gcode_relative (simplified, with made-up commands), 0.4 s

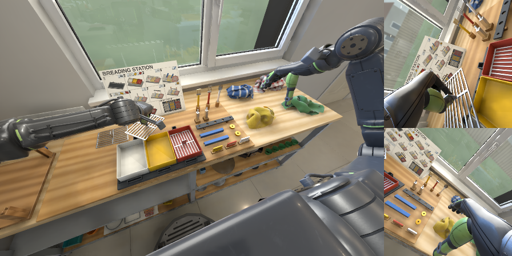R 373 -465 1093, 0 0 -100, 100 0 0, 96, tips 15 -12 123, 21 106 124, 4 106 125, -13 107 122, -28 104 102. L 550 27 953, 28 23 -93, -83 55 -12, 0, tips 14 -39 123, 17 -51 125, 7 -44 64, -10 -41 57, -22 -41 52. Base. Camera 96 -30 1369, 62 -23 -75, -35 -94 0

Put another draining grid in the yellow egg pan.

T2 G91 G1 X-66.3 Y-20.2 Z-12.2 A-0.4 B-0.6 C21.2 S0.0
T2 M100 (middle) 0.0 -1.0 -1.5
T2 M100 (ring) -0.9 -1.5 -1.0
